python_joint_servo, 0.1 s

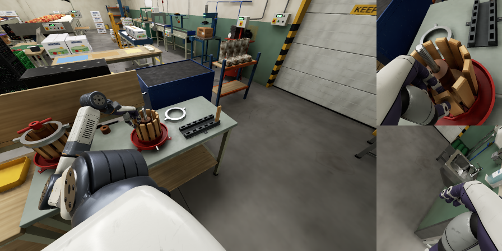R joints 112 67 -60 90 -96 106 -159, 491 -426 548, 0 0 -100, 100 0 0, 96, tips 15 -12 123, 21 106 124, 4 106 125, -13 107 122, -28 104 102. L joints -37 36 78 105 75 -87 -10, 230 639 179, 9 -21 -97, -92 -40 0, 6, tips 15 -32 124, 16 -60 125, 7 -45 63, -10 -43 56, -22 -42 51. Torso joints 731. Head 50 43. Camera 104 64 648, 48 56 -68, 76 -65 0
right.servo_j([1.958, 1.172, -1.049, 1.575, -1.673, 1.853, -2.779])
right.gripper.move(0.096)
right.move_thumb(0.015, -0.012, 0.123)
right.move_index(0.021, 0.106, 0.124)
right.move_middle(0.004, 0.106, 0.125)
right.move_ring(-0.013, 0.107, 0.122)
right.move_little(-0.028, 0.104, 0.102)
left.servo_j([-0.643, 0.635, 1.354, 1.835, 1.303, -1.515, -0.180])
left.gripper.move(0.006)
left.move_thumb(0.015, -0.032, 0.124)
left.move_index(0.016, -0.060, 0.125)
left.move_middle(0.007, -0.045, 0.063)
left.move_ring(-0.010, -0.043, 0.056)
left.move_little(-0.022, -0.042, 0.051)
torso.move(0.731)
head.move(0.865, 0.742)

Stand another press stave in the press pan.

left.servo_j([-0.650, 0.664, 1.387, 1.844, 1.320, -1.549, -0.152])
left.gripper.move(0.013)
left.move_thumb(0.015, -0.028, 0.124)
left.move_index(0.016, -0.067, 0.125)
left.move_middle(0.007, -0.044, 0.066)
left.move_ring(-0.010, -0.042, 0.060)
left.move_little(-0.022, -0.041, 0.054)
head.move(0.863, 0.742)
